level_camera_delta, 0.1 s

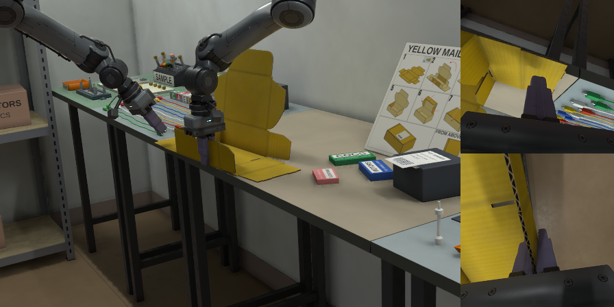R -93 491 1710, 1 100 1, -83 1 -55, 7. L -236 456 1954, 54 83 14, -51 18 84, 0. Base. Camera 1327, -2 27 96, 100 7 0

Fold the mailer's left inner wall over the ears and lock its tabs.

R500502499500500500498 L452509494514497493540
